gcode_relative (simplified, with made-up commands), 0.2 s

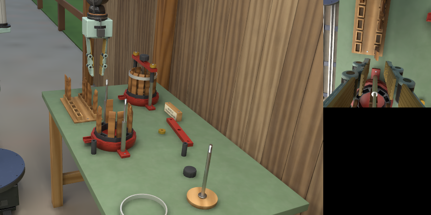R 675 292 253, 2 0 -100, 39 92 1, 34. Base. Camera 1955 -820 832, -57 72 -40, 76 65 9

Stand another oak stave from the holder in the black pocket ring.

G91 G1 X-4.5 Y1.1 Z-39.4 A0.1 B0.1 C0.3 S34.0
